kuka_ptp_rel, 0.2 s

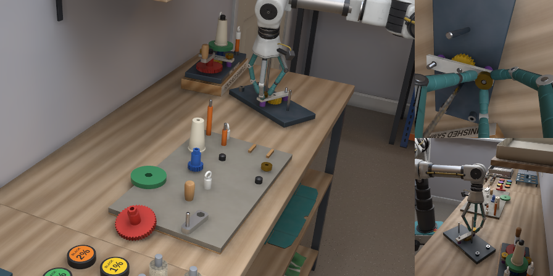R joints 30 85 -23 81 -108 92 151, 437 -662 61, -3 -22 -97, 92 37 -11, 23, tips 0 -18 199, 16 9 198, -16 9 199. Torso joints 317. Base. Camera 449 929 746, 8 -88 -47, -99 -12 6

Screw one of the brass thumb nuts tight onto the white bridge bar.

PTP_REL {A1 0.32, A2 0.48, A3 -0.78, A4 0.25, A5 0.47, A6 -0.50, A7 -23.20}
GRIP(25.3)
SET_thumb({thumb_x 0.0, thumb_y -2.5, thumb_z 0.6})
SET_index({index_x 2.8, index_y 1.2, index_z 0.7})
SET_middle({middle_x -3.7, middle_y 1.8, middle_z 0.4})
